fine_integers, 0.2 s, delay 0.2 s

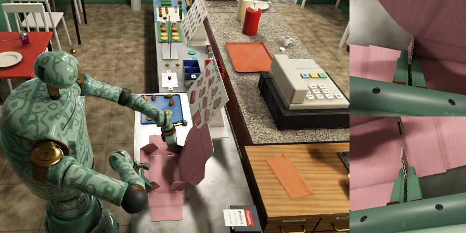R 401 -98 877, 56 -2 -83, -3 -100 0, 2. L 548 129 870, 33 -2 -94, -4 -100 1, 2. Base. Camera 393 -971 2045, 9 75 -66, 99 -10 3
40123,-9765,87731,29935,-411,9219,216,54842,12923,86955,30782,-559,5312,215,0,0,0

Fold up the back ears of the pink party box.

41826,-9882,87071,30974,-616,4672,0,54554,12951,86772,30539,-543,6333,47,2,1,-1
